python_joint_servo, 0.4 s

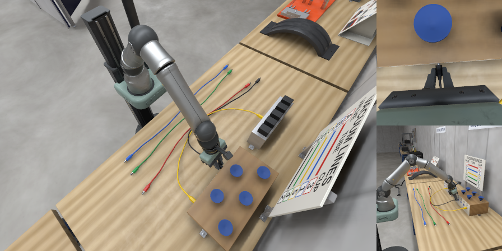R joints 11 39 2 87 6 33 -15, 694 -101 63, 37 1 -93, 1 -100 0, 16. Torso joints 482. Base. Camera 793 -344 822, -37 34 -86, 74 67 -6
arm.servo_j([0.197, 0.685, 0.029, 1.519, 0.100, 0.571, -0.263])
arm.gripper.move(0.016)
torso.move(0.482)
base.move(0.000, 0.000, 0.000)

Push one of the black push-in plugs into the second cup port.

arm.servo_j([0.193, 0.700, 0.026, 1.494, 0.099, 0.566, -0.257])
arm.gripper.move(0.000)
